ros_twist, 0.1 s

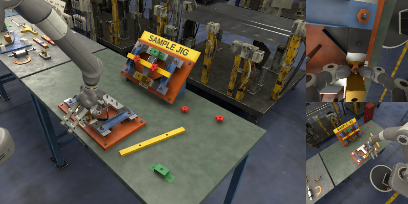R 491 -136 62, -6 17 -98, -94 33 11, 16, tips 0 -24 158, 30 125 157, 0 15 160, -30 122 159. Base. Camera -210 -727 812, 75 29 -60, 37 -93 1

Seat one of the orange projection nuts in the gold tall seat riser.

twist: {linear: {x: 0.000, y: 0.000, z: 0.000}, angular: {x: 0.00, y: 0.00, z: 0.00}}
gripper: {position: 0.012}
thumb: {thumb_x: 0.000, thumb_y: 0.000, thumb_z: 0.000}
index: {index_x: 0.000, index_y: 0.000, index_z: 0.000}
middle: {middle_x: 0.000, middle_y: -0.015, middle_z: 0.000}
ring: {ring_x: 0.000, ring_y: 0.000, ring_z: 0.000}
cmd_vel: {linear: {x: 0.000, y: 0.000}, angular: {z: 0.00}}
